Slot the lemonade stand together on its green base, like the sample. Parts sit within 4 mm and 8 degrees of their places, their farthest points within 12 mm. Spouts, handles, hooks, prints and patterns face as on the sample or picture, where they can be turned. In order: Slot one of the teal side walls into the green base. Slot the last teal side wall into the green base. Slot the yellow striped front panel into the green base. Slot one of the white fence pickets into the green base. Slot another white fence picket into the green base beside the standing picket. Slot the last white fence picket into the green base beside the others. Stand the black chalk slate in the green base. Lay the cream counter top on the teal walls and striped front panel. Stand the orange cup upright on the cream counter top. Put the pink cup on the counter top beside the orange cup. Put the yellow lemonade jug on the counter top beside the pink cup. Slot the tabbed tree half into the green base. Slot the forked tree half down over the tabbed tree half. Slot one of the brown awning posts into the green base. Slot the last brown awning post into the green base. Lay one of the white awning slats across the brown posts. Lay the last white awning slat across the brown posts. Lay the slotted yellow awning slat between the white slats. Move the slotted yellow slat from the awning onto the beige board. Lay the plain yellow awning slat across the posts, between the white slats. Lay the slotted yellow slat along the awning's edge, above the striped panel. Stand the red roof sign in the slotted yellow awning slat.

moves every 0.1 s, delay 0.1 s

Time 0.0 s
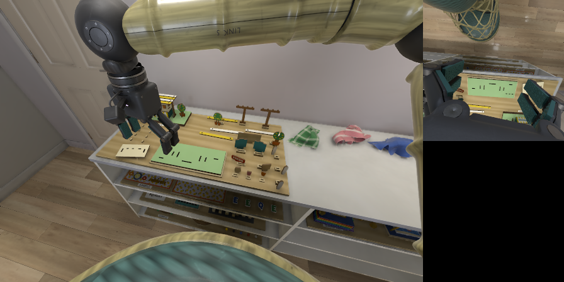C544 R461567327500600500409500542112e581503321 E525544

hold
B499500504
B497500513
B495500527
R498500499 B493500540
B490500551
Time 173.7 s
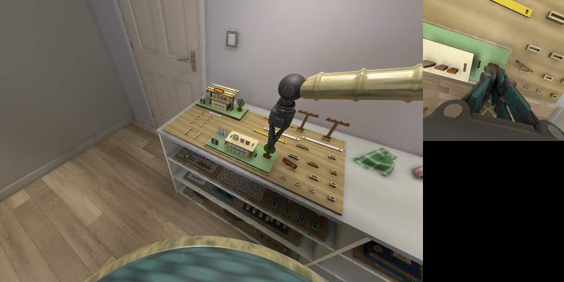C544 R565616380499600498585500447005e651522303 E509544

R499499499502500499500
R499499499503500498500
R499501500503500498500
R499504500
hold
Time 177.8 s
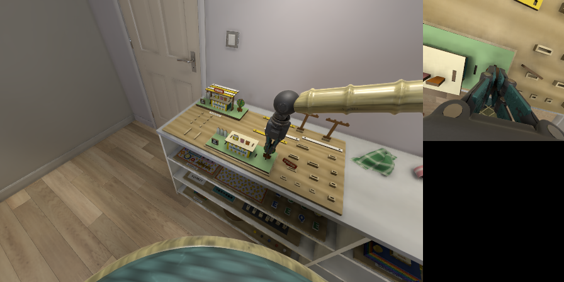C544 R565629380500600500584500446005e650527306 E509544

hold
hold
R499504499499500500511
R499501499
hold
R500497500
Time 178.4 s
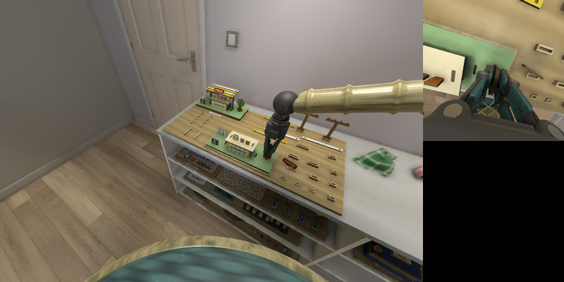C544 R565630379500600499584499446017e650527306 E509544

hold
hold
hold
hold
R499487500
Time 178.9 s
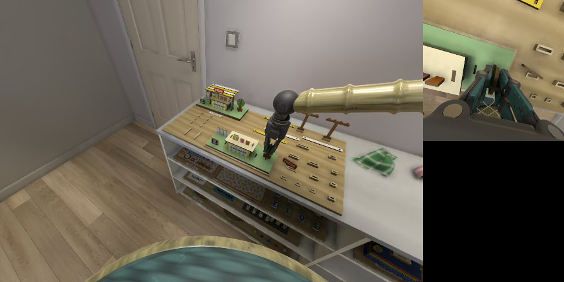C544 R565629379500600499584499446017e650527306 E509544

R500474500500499500517
R502463501501495500500
R505460504500491500500
R513463511500487500500
R521470519500482500500
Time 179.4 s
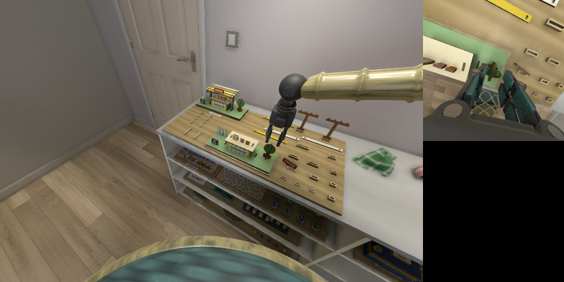C544 R568611382500600500590500457034e652521301 E509544

R533480528500476500500e508510496
R541486535499471500500
R546493539499466500500
R547497540500463500500
R548500539501462500500
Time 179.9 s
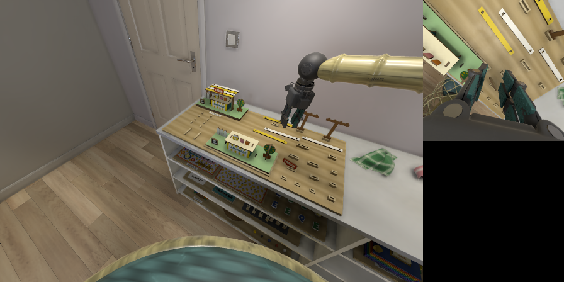C544 R587604398499600499600501505034e654526300 E509544

R548501539501463500500
R548501540501464499500
R547501541501464499500
R545502539501468499500
R542503536501473499500
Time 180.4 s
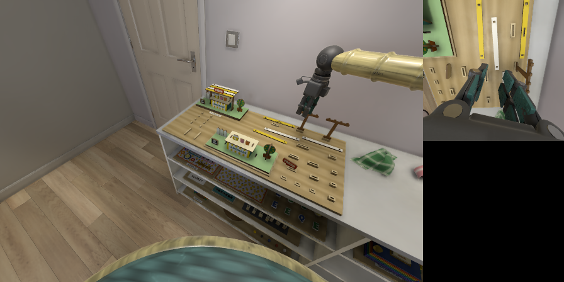C544 R613604419499600499575502566034e654534306 E509544

R534505529501479499500
R526507523501485499500
R515508514501492499500
R506509506501497499500
R501507502501499499500
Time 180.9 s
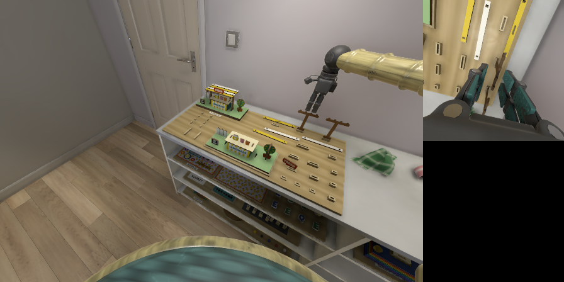C544 R627608432499600499552501585034e649540314 E509544

hold
hold
hold
R500501502
R501502505500501500488
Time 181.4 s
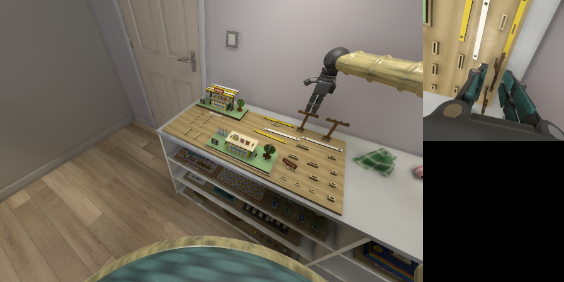C544 R627609432500600500552500585034e649541314 E509544

R500504505
R499506503500501500500
R499508501
R499511500
R499515500
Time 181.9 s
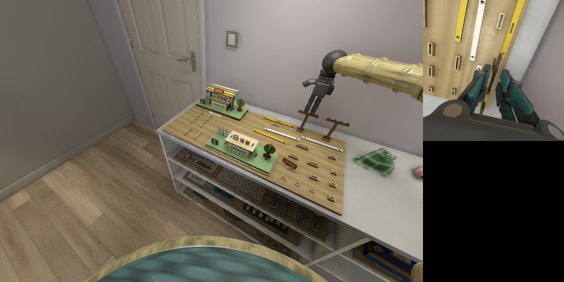C544 R628613434500600500553501585022e648542316 E509544

R500517500
R500518500
R499517500
R499512500
R499507499
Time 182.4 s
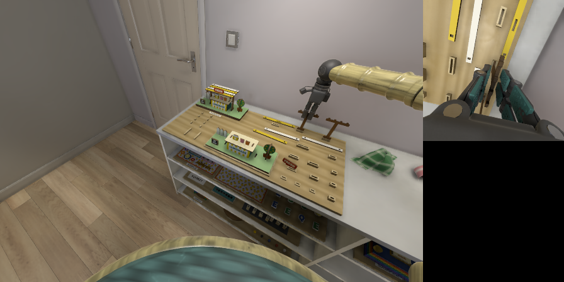C544 R628622434500600500553501585022e648546317 E509544

R499503499
hold
hold
R499499500500500500478
hold
hold
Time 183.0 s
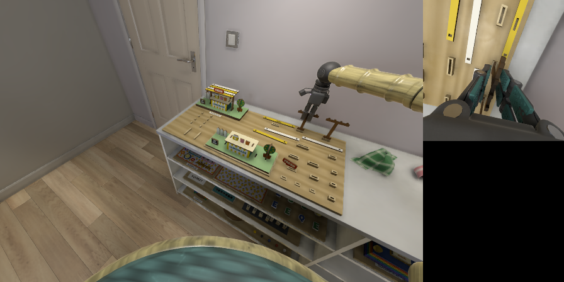C544 R628623434500600500553500585019e649547317 E509544

hold
hold
hold
R500487500
R498473500500502500500
R493460498500506500500
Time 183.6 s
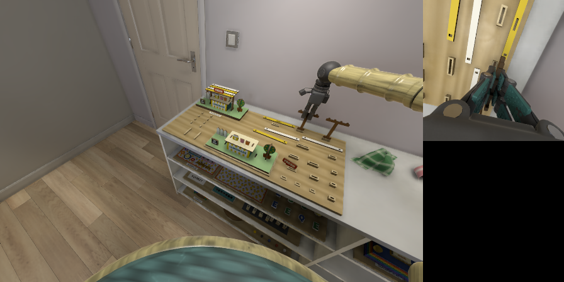C544 R628622434500600500553500585005e649546316 E509544

R486455496500509499500e498482495
R477456494500511499500
R468462492500513500500
R457468490500515500500
R449473487500517500500
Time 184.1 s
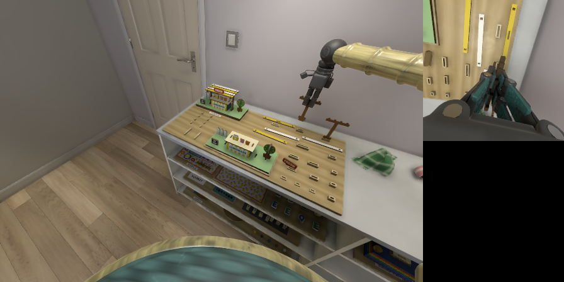C544 R618600432500600500567500574005e647536314 E509544

R444480485499519501500
R441485485499521501500
R439490486500522501500
R438494485500522500500
R438496485500522500500
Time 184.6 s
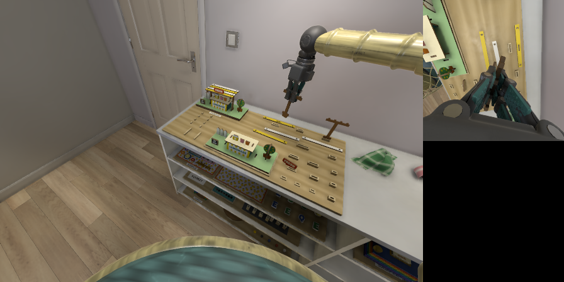C544 R589590424500600500589500545005e641525315 E509544

R439499485500523501500
R439500485500523501500
R439500484500522501500
R439500485500522501500
R439499485500522501500
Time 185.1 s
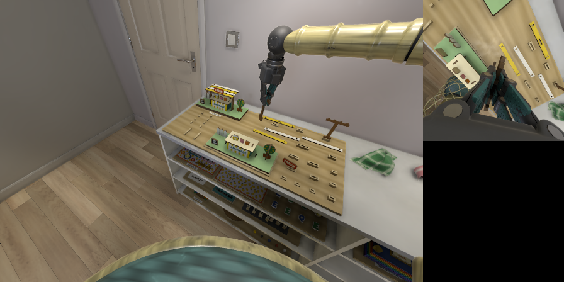C544 R553590415501600501600499501005e626514322 E509544

R440499485500521501500e469487513
R445502486500519500500
R453511488500516500500
R462521491500514501500
R473537494500514501500
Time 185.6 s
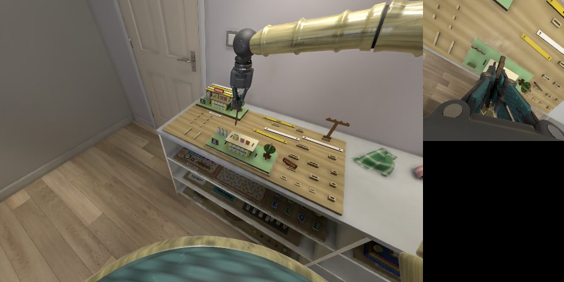C544 R524592407501600501594499466005e610508329 E509544

R484548496500514501500
R492547498500511501500
R497539499500508500500
R499526500500505500500
R500517500
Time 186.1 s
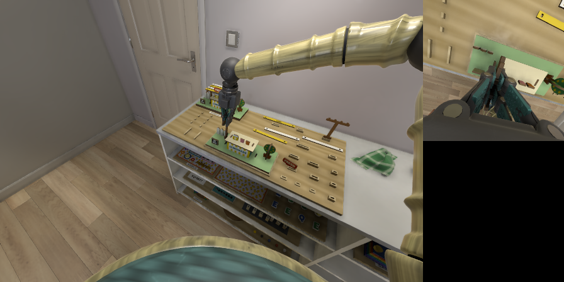C544 R517613406500600500586500449005e605513334 E509544

R500508500
hold
R500499500
hold
hold
R500501499
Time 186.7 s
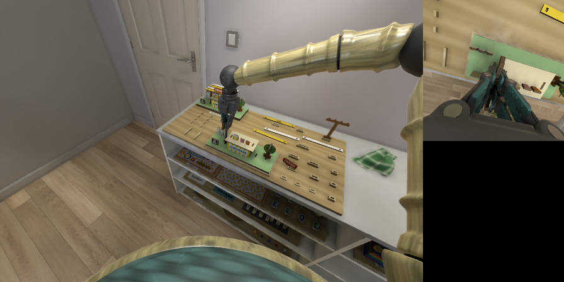C544 R517617406500600500585500447005e605515336 E509544

R500502498
R501503498
R501504499
R500505500
R499506500
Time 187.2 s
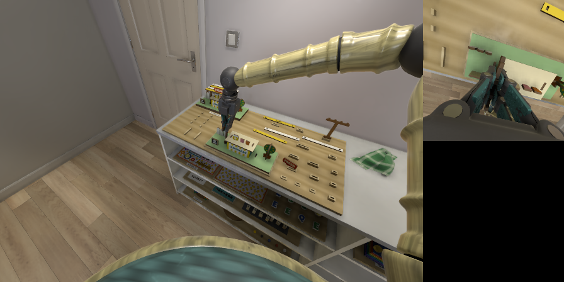C544 R518619405500600500585500447005e605515336 E509544

hold
hold
hold
R500507499
R500512499
R500514500
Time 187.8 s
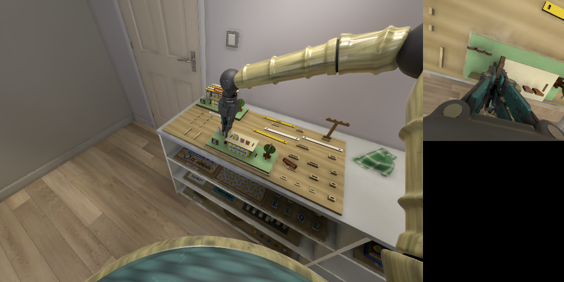C544 R518621405500600500585500447005e605516337 E509544

R499514500
hold
hold
R500513499
R500515499
hold
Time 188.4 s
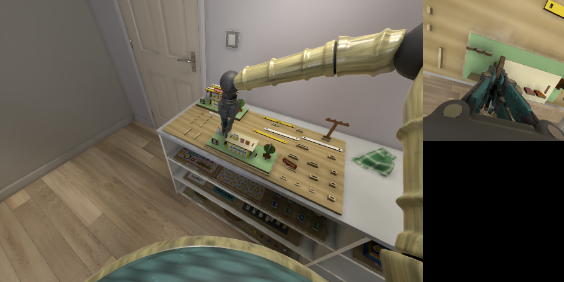C544 R518622406500600500585500447005e605517337 E509544

hold
hold
R500511499499500500500
R500510500499500500511
R500507500
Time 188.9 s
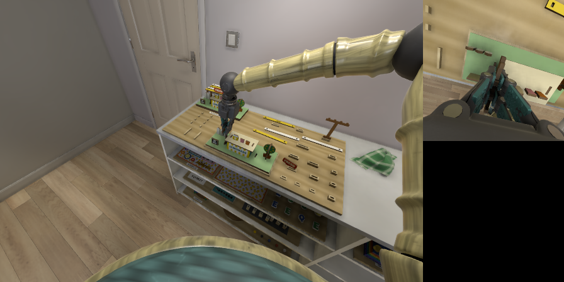C544 R518623406500600500585500447005e605517338 E509544

R500503500
R499495499
hold
R500499500
hold
